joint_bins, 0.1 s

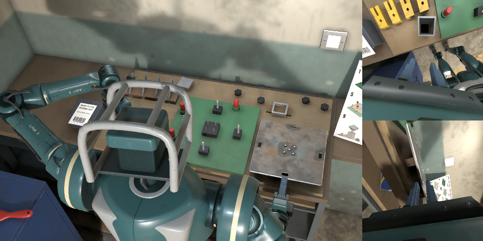R joints -38 50 -19 120 -93 -45 -143, 359 -307 45, 100 -1 0, 0 -1 100, 17. L joints 121 65 -112 123 -76 89 25, 365 265 221, 0 0 -100, -51 -86 0, 38. Torso joints 488. Base. Camera -429 -300 1280, 60 26 -76, 30 -95 -9

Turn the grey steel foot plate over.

134 126 128 126 132 132 125 40 128 128 128 128 128 128 128 89 128 128 128 128
